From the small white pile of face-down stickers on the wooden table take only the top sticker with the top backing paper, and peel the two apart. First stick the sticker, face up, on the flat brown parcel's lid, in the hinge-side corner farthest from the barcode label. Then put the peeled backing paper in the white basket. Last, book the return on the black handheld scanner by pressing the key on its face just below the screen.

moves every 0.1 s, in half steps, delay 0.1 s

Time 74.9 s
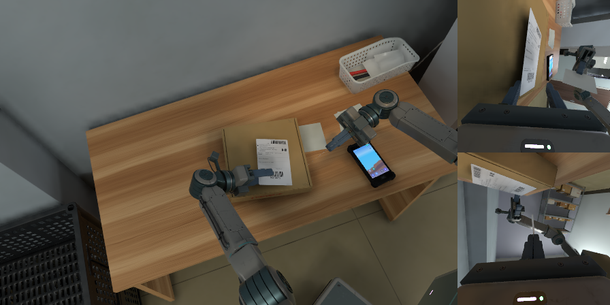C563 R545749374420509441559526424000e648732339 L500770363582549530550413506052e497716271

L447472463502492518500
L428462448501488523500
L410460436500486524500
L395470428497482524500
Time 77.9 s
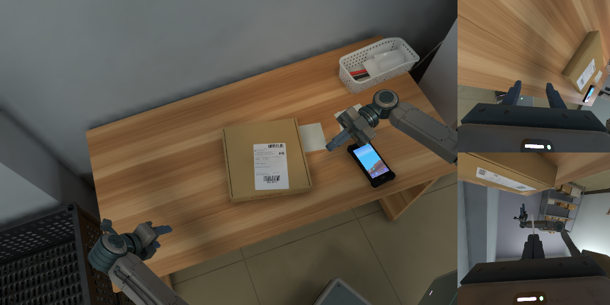C563 R545749374420509441559526424000e648732339 L427764317537585537561447559052e474731238

L593502553468466457500
L593500553468466455495
L593500553470466456500
L593500553470466456495
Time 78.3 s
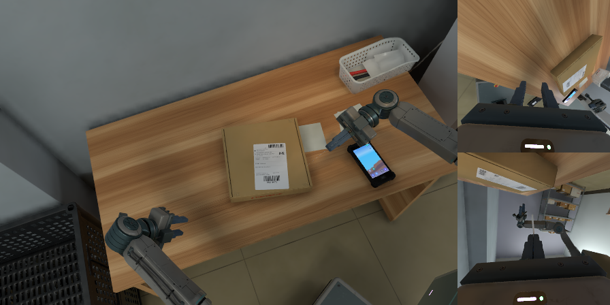C563 R545749375420509441559526424000e648732339 L439764325548582532540447575032e478729246

L593502555470466456500
L591500554468466455496
L593500555468464455500
L591498554468464455495
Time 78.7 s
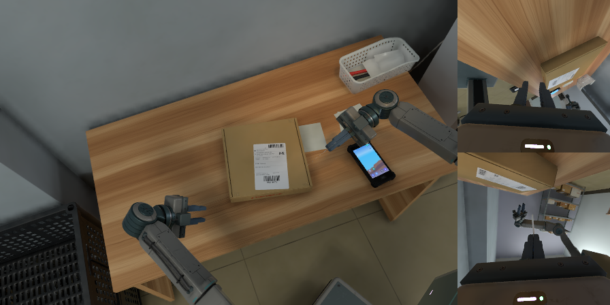C563 R545749374420509441559526424000e648732339 L455765334563572529510456589023e482727252

L590498556470464456500
L592498557470466456495
L592500557470466456500
L595502560470466456497
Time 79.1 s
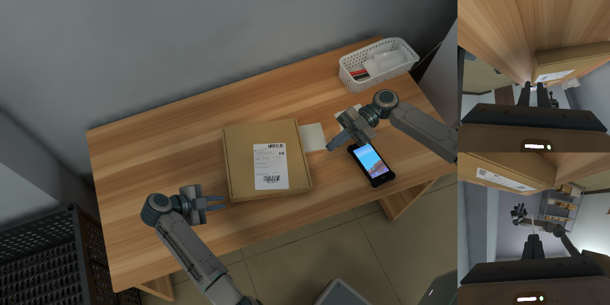C563 R545749375420509441559526424000e648732339 L469765343574561530483473595013e487726257

L596514561471470460500
L598526565476474467500
L590540561483482477500
L579546553
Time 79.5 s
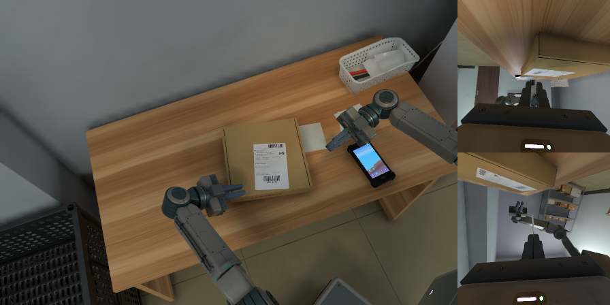C563 R545749374420509441559526424000e648732339 L484767353580549534464494593010e492724262

L558542537
L539530525
L522518512
hold
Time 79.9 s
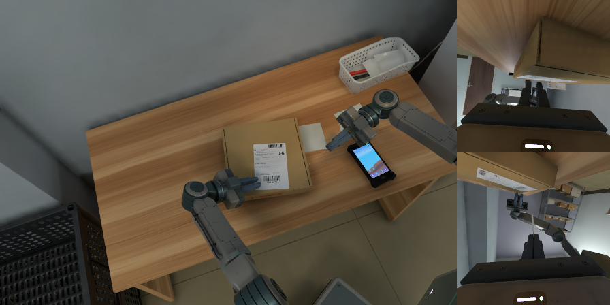C563 R545749375420509441559526424000e648732339 L495774361582545536459500591010e494719267

L504500498
hold
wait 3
L503494494
hold
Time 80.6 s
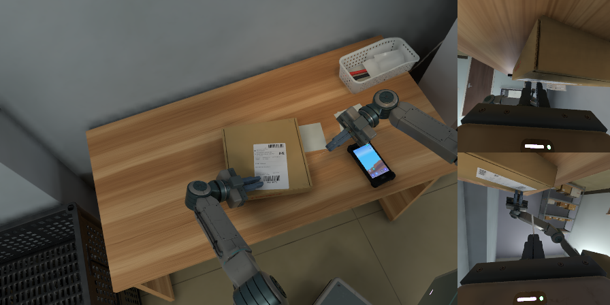C563 R545749375420509441559526424000e648732339 L496776362581546536459500591010e493718268

hold
hold
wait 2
L500498497
L497500497
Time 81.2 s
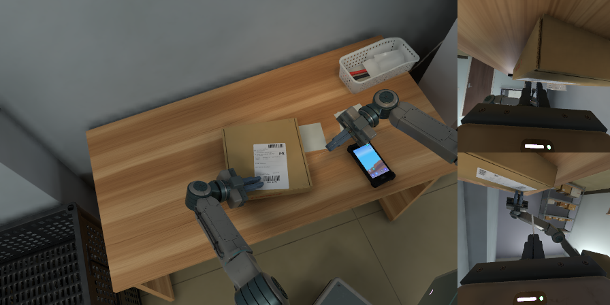C563 R545749375420509441559526424000e648732339 L496776362581546536459500591010e494719268

hold
L498502496
L501502496
L501502496
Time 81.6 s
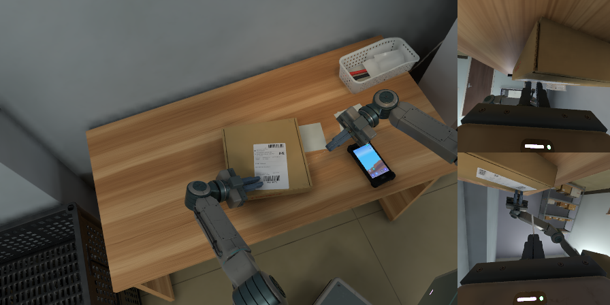C563 R545749375420509441559526424000e648732339 L496776362581546536459500591010e493718268

L501502496
L501502496
L501504496
L501496496
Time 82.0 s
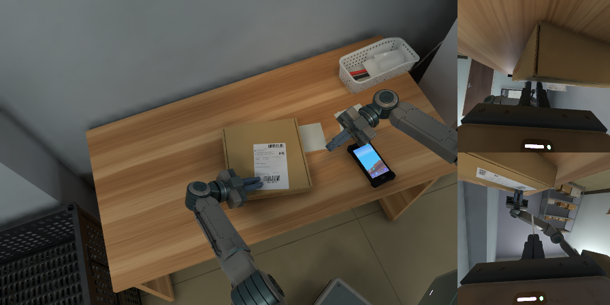C563 R545749374420509441559526424000e648732339 L496777362581545536459500591010e492716269

hold
hold
hold
hold
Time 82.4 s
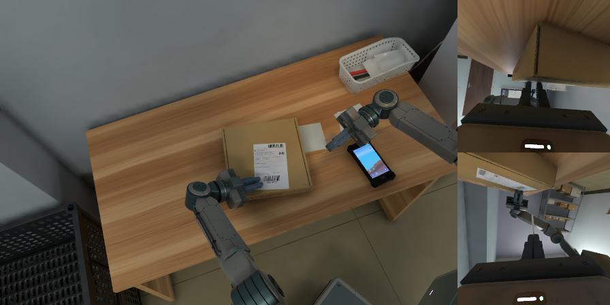C563 R545749375420509441559526424000e648732339 L496777362581545536459500591010e492717269

hold
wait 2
L504498498
L506498500500498500500
L511498502
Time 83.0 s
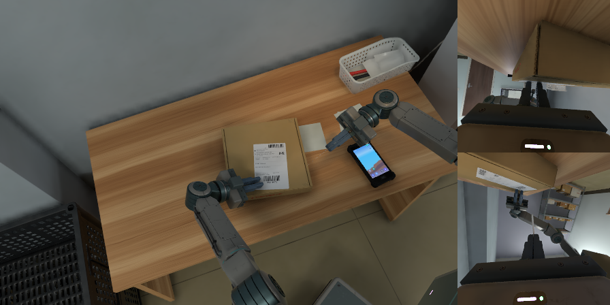C563 R545749374420509441559526424000e648732339 L496777362581546536459500591010e492717269

L514498505500496500500
L517498508500496500500
L519498509500496500500
L519498509500496500500
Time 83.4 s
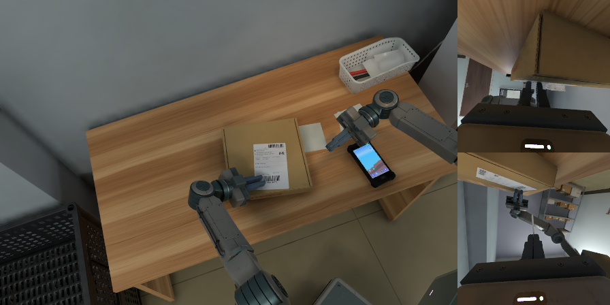C563 R545749374420509441559526424000e648732339 L498777363581545538458500591010e494718269

L519498509500496500500
L517498508501494501500
L517498508
L516498506
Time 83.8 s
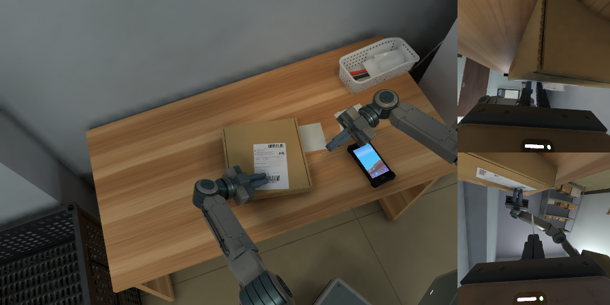C563 R545749374420509441559526424000e648732339 L501777365580545540456500590010e497719269

L513498504500498500500
hold
hold
hold
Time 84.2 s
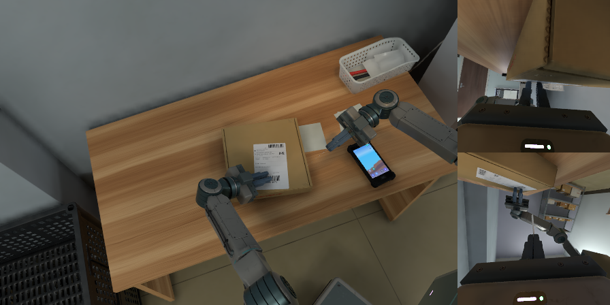C563 R545749374420509441559526424000e648732339 L502777366579545541455500589010e499720268

hold
hold
L500500497
hold
L500502497
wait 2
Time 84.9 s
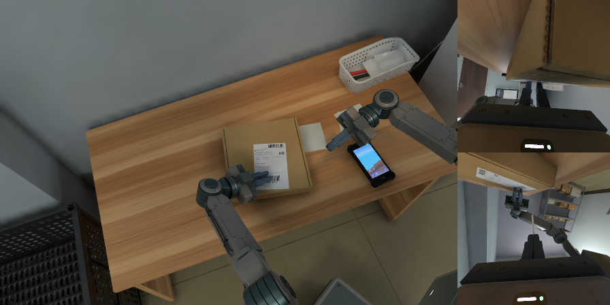C563 R545749374420509441559526424000e648732339 L502777366579545541454500589010e498720269

L500496494
L495490493500500500504
L485484489
L471474484500500500514
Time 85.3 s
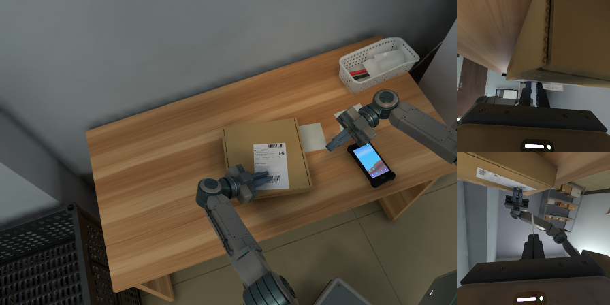C563 R545749374420509441559526424000e648732339 L502777366579545541454500589010e499720268

L446460473
L422448461502502504522
L402444448507508510500
L391448438514514518503
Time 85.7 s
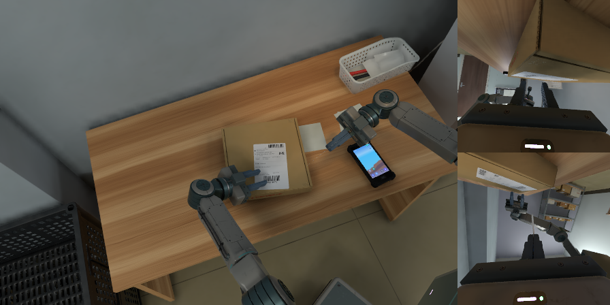C563 R545749375420509441559526424000e648732339 L496772363579546541454500589032e497722266

L398460434520522526500
L408472435521526533503
L418482438524528536500
L424486441524530536500
